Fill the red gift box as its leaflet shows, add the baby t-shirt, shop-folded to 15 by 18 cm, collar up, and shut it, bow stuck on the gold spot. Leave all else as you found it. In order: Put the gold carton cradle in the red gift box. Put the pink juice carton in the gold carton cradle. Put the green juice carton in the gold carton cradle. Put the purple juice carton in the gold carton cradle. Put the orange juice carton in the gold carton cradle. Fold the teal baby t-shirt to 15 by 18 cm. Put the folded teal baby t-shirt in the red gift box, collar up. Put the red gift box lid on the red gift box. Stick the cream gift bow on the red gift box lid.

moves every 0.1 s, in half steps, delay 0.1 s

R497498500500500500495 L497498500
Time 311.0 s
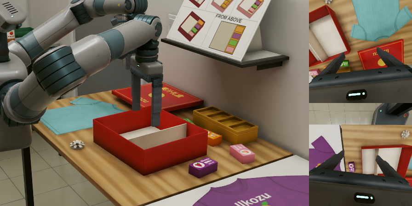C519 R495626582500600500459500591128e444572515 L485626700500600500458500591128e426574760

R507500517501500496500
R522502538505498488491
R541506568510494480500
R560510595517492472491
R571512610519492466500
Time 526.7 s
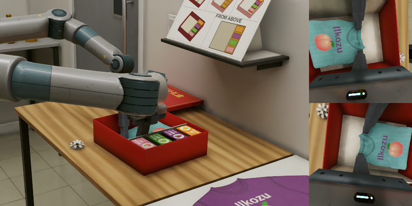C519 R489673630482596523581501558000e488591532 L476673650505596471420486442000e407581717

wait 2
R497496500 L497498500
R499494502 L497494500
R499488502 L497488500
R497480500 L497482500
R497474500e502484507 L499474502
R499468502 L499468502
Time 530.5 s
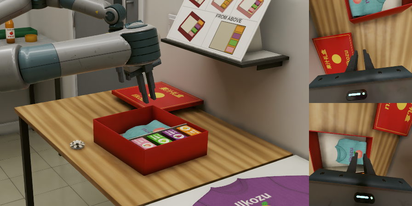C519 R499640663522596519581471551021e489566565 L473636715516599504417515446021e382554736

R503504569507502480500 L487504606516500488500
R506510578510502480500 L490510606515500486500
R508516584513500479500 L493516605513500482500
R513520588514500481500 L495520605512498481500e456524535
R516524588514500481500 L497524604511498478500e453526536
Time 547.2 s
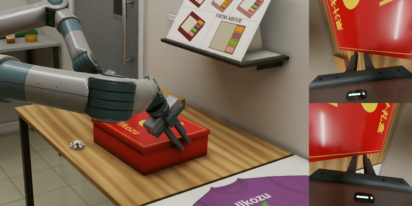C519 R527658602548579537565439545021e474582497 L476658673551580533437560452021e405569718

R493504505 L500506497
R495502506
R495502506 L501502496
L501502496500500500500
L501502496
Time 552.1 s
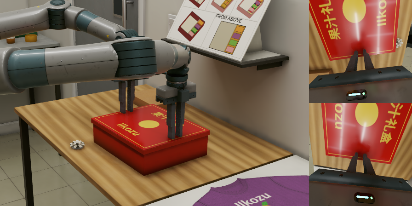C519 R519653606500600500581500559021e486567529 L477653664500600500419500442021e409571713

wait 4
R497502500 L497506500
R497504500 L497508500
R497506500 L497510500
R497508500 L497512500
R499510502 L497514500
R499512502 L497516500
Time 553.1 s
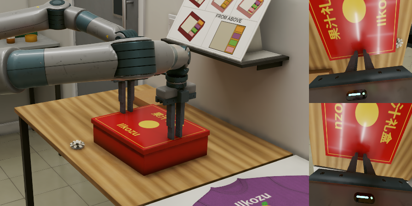C519 R519653606500600500581500559021e486568529 L477653664500600500419500442021e409571713

R499514502 L497518500
hold
R497516500
L497518500
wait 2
R497508500 L497510500
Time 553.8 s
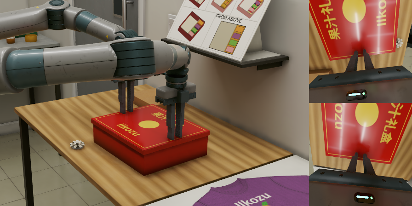C519 R519653606501600500581500559021e486568530 L477653664500600500419500442021e409572713

R497498500 L497500500
R497490500 L497488500
R497480500 L496476499500500500507
R497478500502500501500 L488466495
R496480502506500502500 L474460488500500500516
R493488502510500506500 L449464471
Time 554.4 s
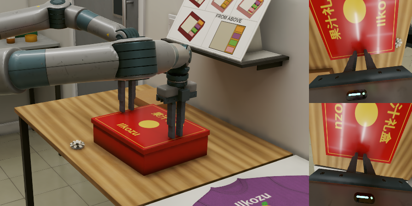C519 R519651606500600500581500559021e486567529 L477649664500600500419500441039e408569713

R493492505515500510500 L426468457500500500511
R496496505518500513500 L408474444
R496496505519500514500 L401482440500500500506e485470511
R496496502519500514500 L400490438e489474506
R496496502519500512500 L398498437499500502506e493480502
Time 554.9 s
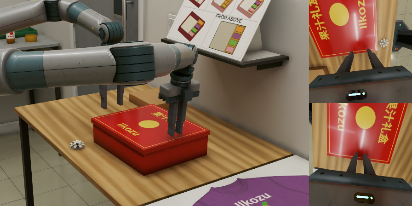C519 R519650607492599510581500559021e485569525 L463644655500600500419500441056e405563716

R497496500518500510500 L397504436
R497498500515500510500 L398508437499500502507
R497496500515500510500 L408514444
R499496502515500510500 L423520454
R497498500515500510500 L448534468
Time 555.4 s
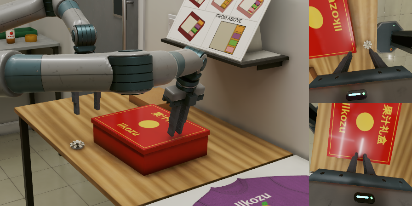C519 R518649607484596523581500559021e484573520 L442645642501600500419501441069e404559715

R497498500513500509500 L470550479
R499498502513502509500 L485576490
R497500500512500508500 L491594495e519560493
R497500500508500507500 L494592498
L497576500
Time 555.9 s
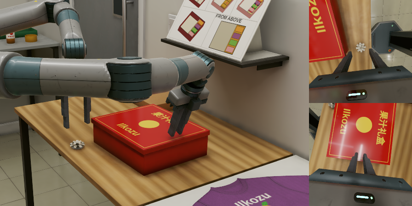C519 R519649607477592532581500558021e484577517 L435658637500600500419500441069e407566713

R496498502502500501500 L497560500
L497552500
L497542500
L497534500
L497522500
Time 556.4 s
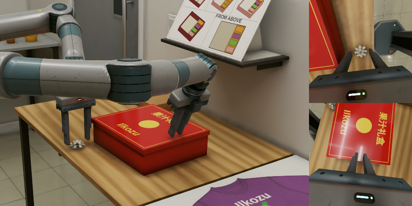C519 R519650607475591534581500558021e484578516 L435672637500600500419500441069e410575712

L497512500
hold
hold
L497500500
hold
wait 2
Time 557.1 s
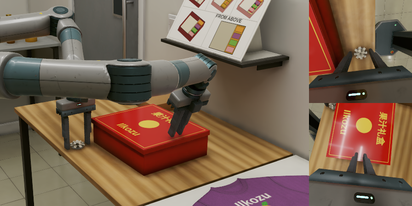C519 R519650607475591534581500558021e484578516 L435675637500600500419500442069e410578712

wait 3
L497498500500500500497
hold
L497498500500500500497
hold
L497498500500500500497
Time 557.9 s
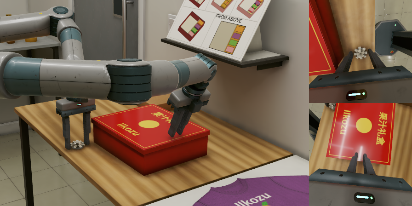C519 R519650607475591534581500558021e484578516 L435675636500600500419500441063e410578712

hold
L497498500501500498497
hold
L497498500500500500497
hold
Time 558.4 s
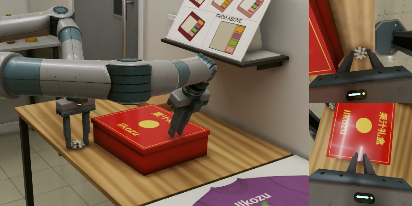C519 R519650607475591534581500558021e484578516 L435675636500600500419500442054e410578712

L497500500498500499497
hold
L497500500500500500497
L497498500
hold
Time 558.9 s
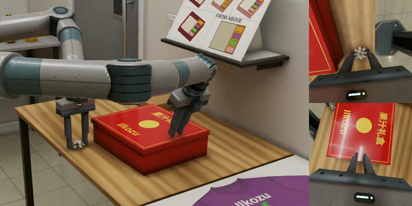C519 R519650607475591534581500558021e484578516 L435675636500600500419500442049e410578712

L497498500500500500497
hold
hold
L497498500500500500497
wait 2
L499498502498500499497
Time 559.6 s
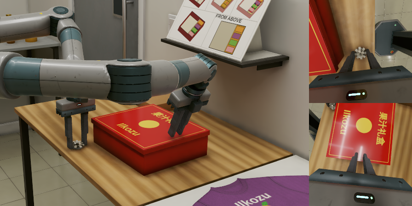C519 R519650607475591534581500558021e484578516 L435675636500600500419500442045e410578712

hold
hold
L497498500500500500497
L496494499
L496486499
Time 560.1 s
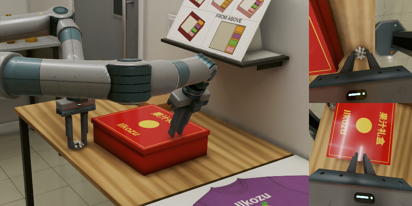C519 R519650607475591534581500558021e484578516 L435675636500600500419500441042e410578712

L497474500
L497460500500500500497
L499444502
L500430500
L504418498e491442498
